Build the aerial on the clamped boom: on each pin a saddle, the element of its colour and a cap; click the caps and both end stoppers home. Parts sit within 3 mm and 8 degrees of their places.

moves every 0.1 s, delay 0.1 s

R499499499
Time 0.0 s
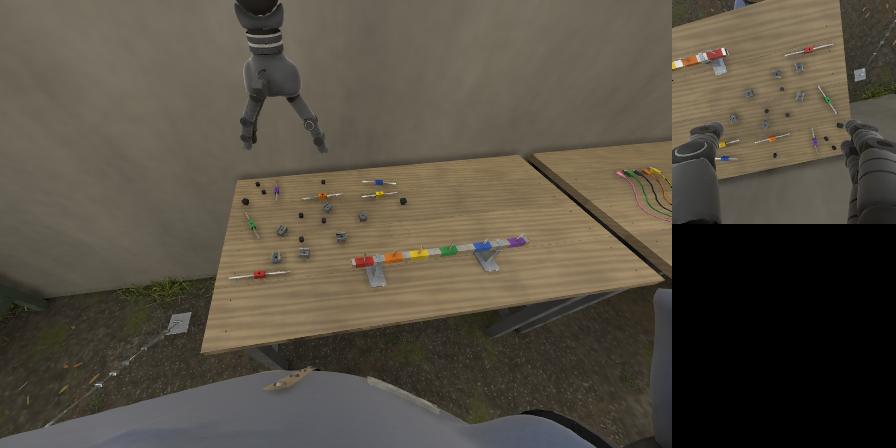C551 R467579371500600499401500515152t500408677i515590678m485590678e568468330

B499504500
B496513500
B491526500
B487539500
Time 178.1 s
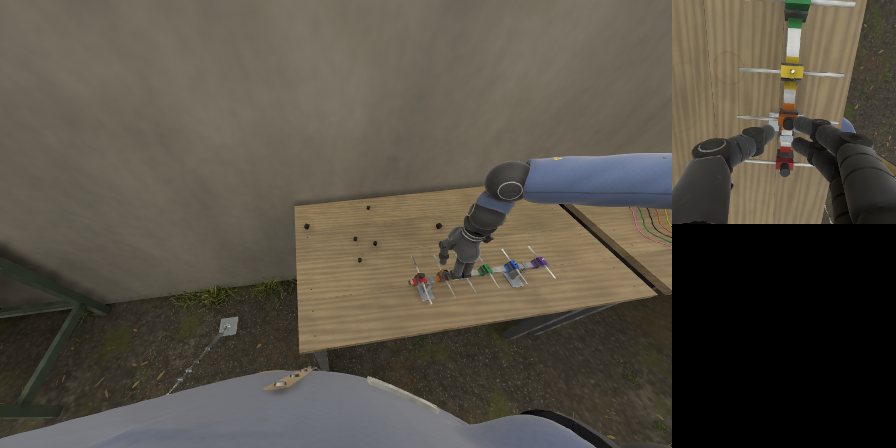C551 R589675342500600500515500401023t500477677i515522678m485522678e675542294

R441507525e457502559
R441516525e457509555
R442519523e455515551
R442520522e454519547
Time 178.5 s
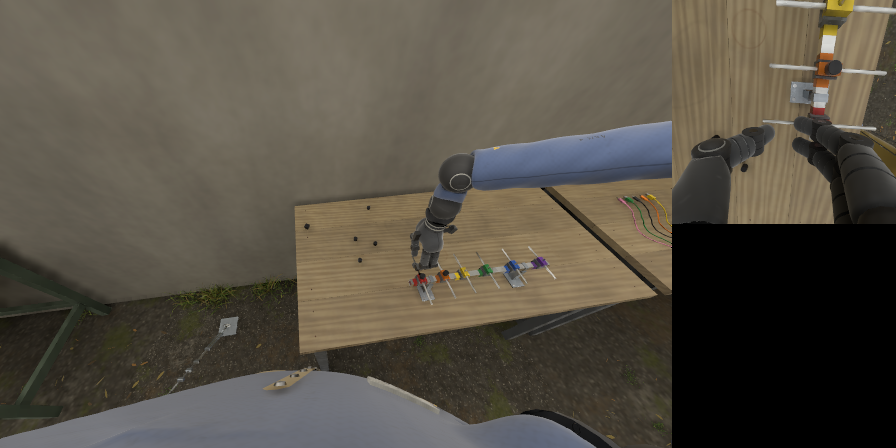C551 R566679352501600499515499401023t500476677i515522678m485522678e659542316

R442520523e452520544
R442520523e450519541
R441520523e450520537
R445520522e453521531
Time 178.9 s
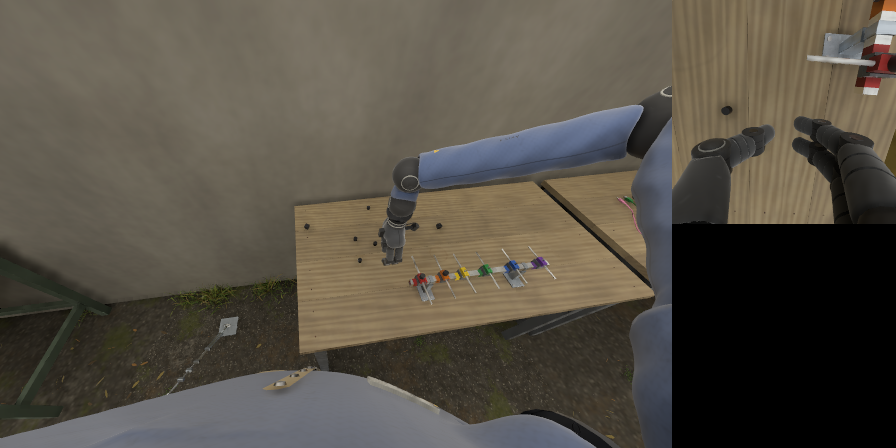C551 R542688361500600499515499401023t500476677i515522678m485522678e636550337

R451519520
R462515516
R477514508
R489512503
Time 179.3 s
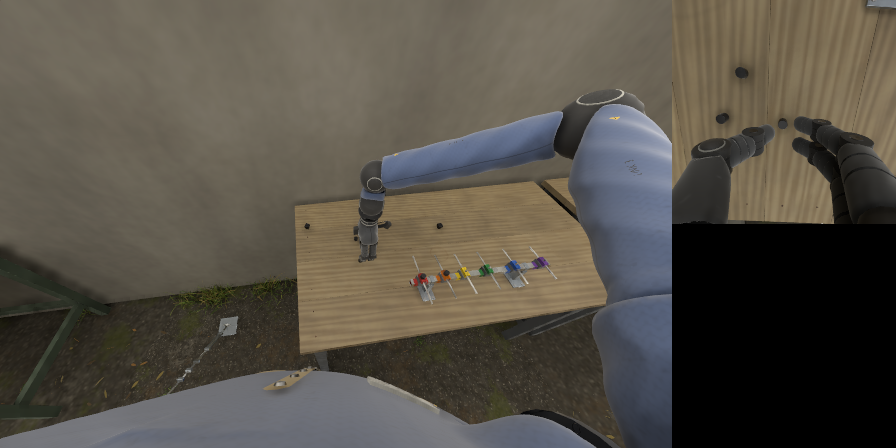C551 R524695369500600499515499401023t500476677i515522678m485522678e618557348

R496510501
R499507500
R499504499
R499502499
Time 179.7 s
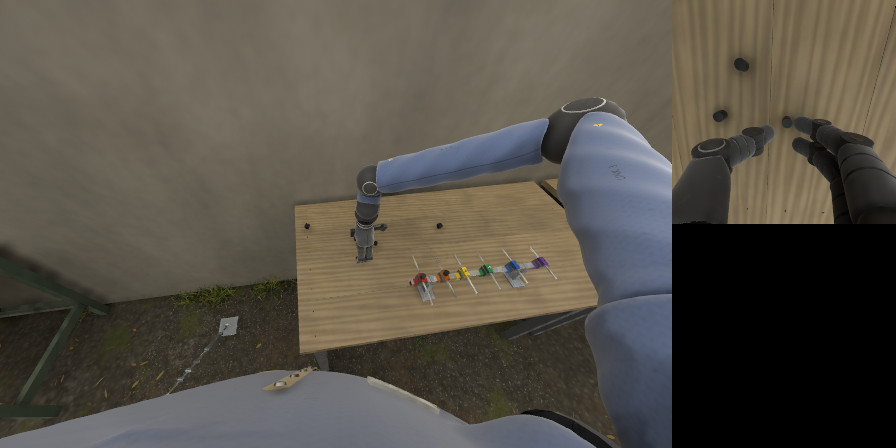C551 R522700370500600500515500401023t500476677i515522678m485522678e615561350

R499501499
hold
hold
hold
R500503499e500500500
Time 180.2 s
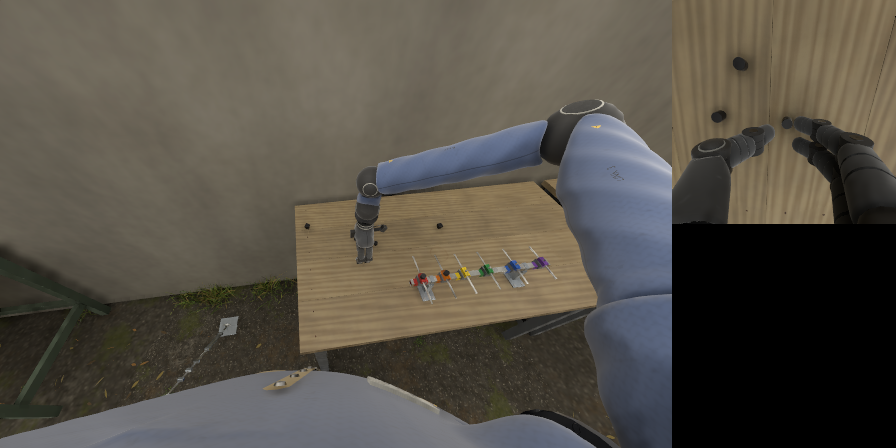C551 R522700370500600500515500401023t500476677i515522678m485522678e615561349

R501508499
R500514499
R500518499t500505500i500495500m500495500
R500515499t500506500i500494500
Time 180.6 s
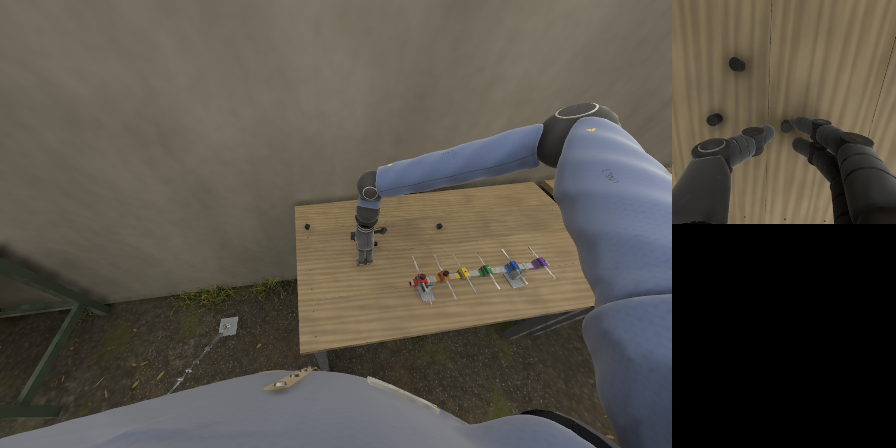C551 R523705370500600500515500401023t500476677i515522678m485522678e614564350

R500510499t500506500i500494500m500494500
R499504499t500506500i500494500m500494500
Rt500506500i500494500m500494500
R499500499t500503500i500494500m500494500
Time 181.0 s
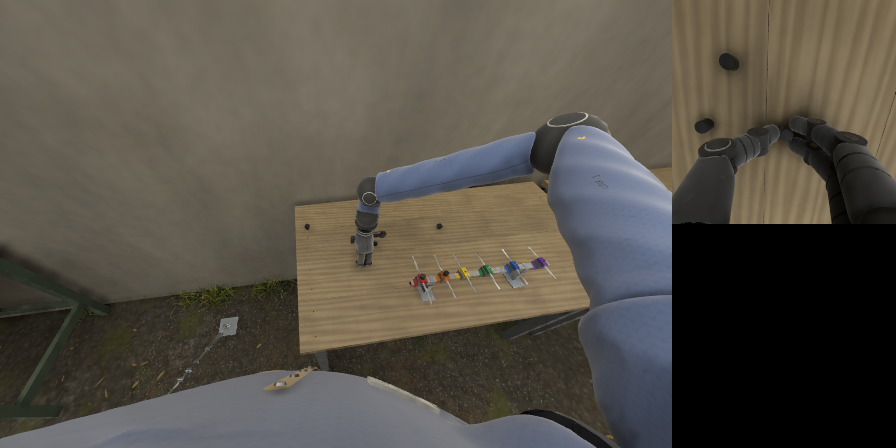C551 R523710370500600500515500401010t500483677i515515678m485516678e614567350

Rt500500499i500494499m500500499
Rt500504498i500498499m500497498
Rt500508497i500497498m500495498
R499499499t500511497i500495498m500492498
